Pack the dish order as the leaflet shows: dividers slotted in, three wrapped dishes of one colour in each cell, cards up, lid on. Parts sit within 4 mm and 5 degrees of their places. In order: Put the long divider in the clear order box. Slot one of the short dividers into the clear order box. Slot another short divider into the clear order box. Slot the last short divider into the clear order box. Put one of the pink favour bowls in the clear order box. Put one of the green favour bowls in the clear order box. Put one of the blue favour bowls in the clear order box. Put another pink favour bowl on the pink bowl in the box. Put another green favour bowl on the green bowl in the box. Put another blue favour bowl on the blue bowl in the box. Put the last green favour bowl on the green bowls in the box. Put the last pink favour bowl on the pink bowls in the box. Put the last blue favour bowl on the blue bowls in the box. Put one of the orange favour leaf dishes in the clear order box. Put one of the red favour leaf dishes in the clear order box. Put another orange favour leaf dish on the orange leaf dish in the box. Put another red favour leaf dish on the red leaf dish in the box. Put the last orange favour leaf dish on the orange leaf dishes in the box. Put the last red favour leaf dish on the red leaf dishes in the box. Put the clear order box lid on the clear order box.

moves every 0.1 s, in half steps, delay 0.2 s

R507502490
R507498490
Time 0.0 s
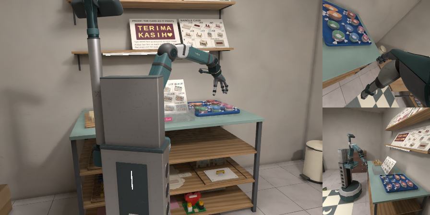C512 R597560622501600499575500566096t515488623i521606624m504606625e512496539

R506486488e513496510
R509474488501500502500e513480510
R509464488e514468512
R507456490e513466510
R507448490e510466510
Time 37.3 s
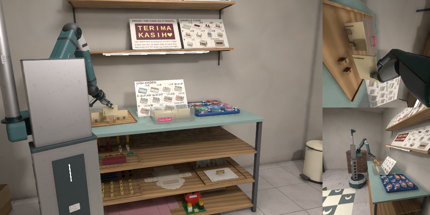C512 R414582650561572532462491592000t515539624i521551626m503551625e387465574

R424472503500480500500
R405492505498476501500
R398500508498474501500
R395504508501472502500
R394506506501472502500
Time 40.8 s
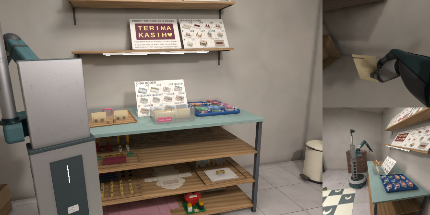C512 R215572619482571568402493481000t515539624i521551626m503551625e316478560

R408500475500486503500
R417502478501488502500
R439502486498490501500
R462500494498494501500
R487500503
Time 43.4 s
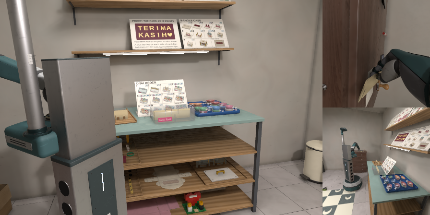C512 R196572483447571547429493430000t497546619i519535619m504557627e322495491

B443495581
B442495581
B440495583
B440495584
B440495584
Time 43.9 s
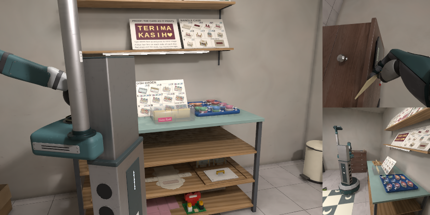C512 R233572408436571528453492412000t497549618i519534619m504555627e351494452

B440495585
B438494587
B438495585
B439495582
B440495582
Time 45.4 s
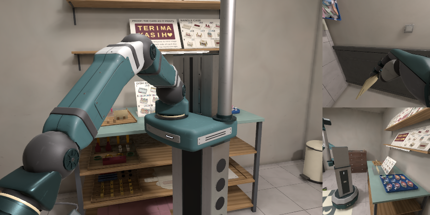C512 R443572289437571469537492408000t497550617i519535619m504555627e488498407

R497504500500500500500 B466497547
R497502500 B470498542
B473498535
B476498529
R500504500 B480499524
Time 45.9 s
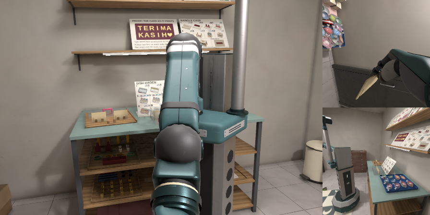C512 R503572291445571456556492418000t497550617i519535619m504555627e520498415

B485499518
B489499514
R496504498 B493499510
R499502498 B497499506
B497499501
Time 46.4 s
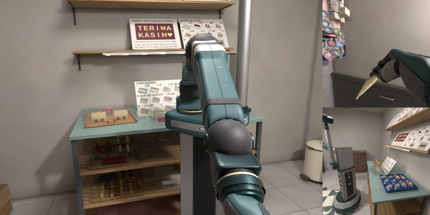C512 R525572296449571451563492422000t497550617i519535619m504555627e534497421

B493499495
B487499487
B481499477
R498502501 B475500468
R497502500 B470501459
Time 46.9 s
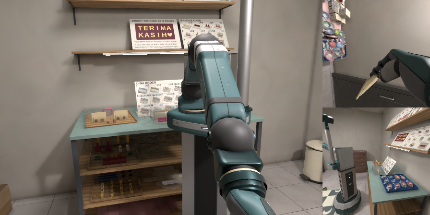C512 R526572298449571452562492422000t497550617i519535619m504555627e536498424

R498502501500500500500 B464501451
R498502501 B459502446
B454503440
R498500501 B449504435
B444504433
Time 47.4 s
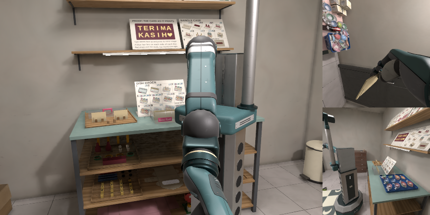C512 R508572319442571460550492414000t497550617i519535619m504555627e536498439

B441505430
R503502500500500500500 B437506427
B434506425
R510506487 B431506424
B428507423
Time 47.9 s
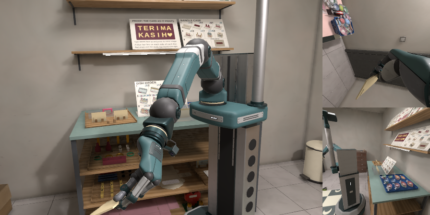C512 R480571360435571474528491404000t497550617i519535619m504555627e539498467

R519508475 B426507422
B426507422
B426507422
B425507423
B425507424
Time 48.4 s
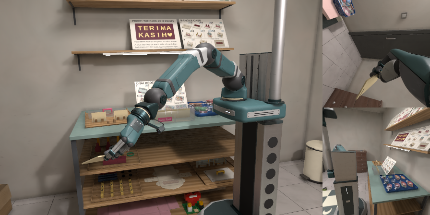C512 R465571414430571495499491400000t497550617i519535619m504555627e552500498

B426507424
B427506426
B429506428
B431506428
B434506431
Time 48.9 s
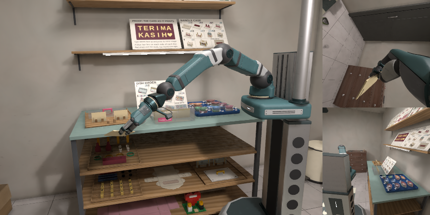C512 R468572469432571515470492405000t497550617i519535619m504555627e576500525

B437505436
B441505438
R521486481 B444504444
B447504450
B453503455
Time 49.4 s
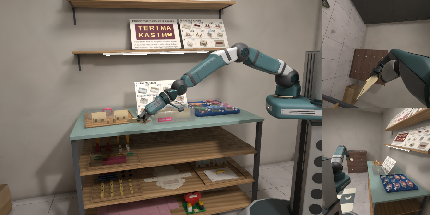C512 R483572516438571533446492416000t497550617i519535619m504555627e603498542

B458502461
B463502467
R500502507 B469502471
R500504497 B475501478
B479501486
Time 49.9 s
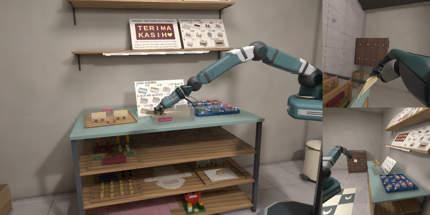C512 R499572541445571543432492427000t497550617i519535619m504555627e625498550

R499502496 B485501490
B491501495
B498500498
B507500490
B518500474
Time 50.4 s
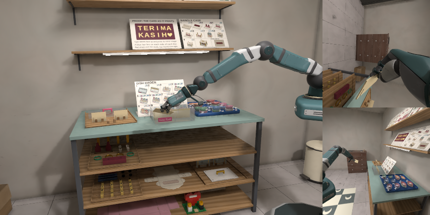C512 R508572549447571547428492431000t497550617i519535619m504555627e634497551

R498504504 B530499454
R498506507 B540498437
R498504507 B547497427
B552496422
B555495419
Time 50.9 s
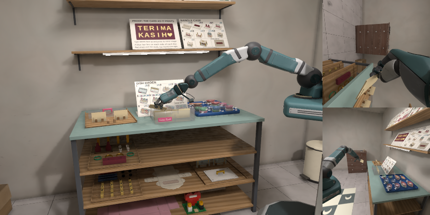C512 R498572583453571553420492440000t497550617i519535619m504555627e625497565

B555495421
B551495427
B545495437
B537496449
R498502491 B527497466
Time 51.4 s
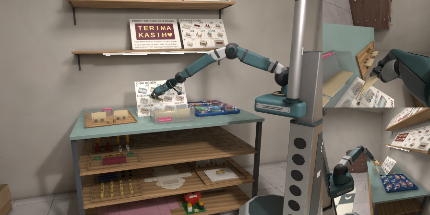C512 R494572660469571563407492463000t497550617i519535619m504555627e613495608

R502494483 B515497483
hold
R497500487
R499500488
hold
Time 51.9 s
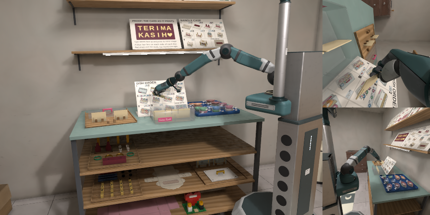C512 R497572685475571565404492472000t497550617i519535619m504555627e611495627

hold
hold
R503500488 B500500500
R517500479
R534500466499500498500
R553498451496502498500
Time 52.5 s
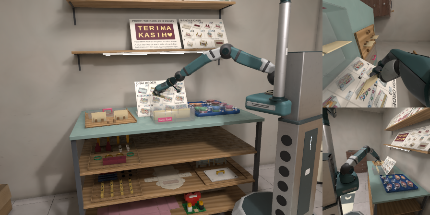C512 R497572685475571565404492471000t497550617i519535619m504555627e611494626

R566498444495502496500
R558500450
R539502462498502497500
R519502478
hold
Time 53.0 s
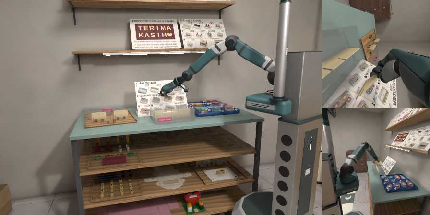C512 R511572675475573563404492472000t497550617i519535619m504555627e618481622

R500502490
hold
R499500488500502500500
R500500490497504502500
R502498493492508503500
R505496496488512507500
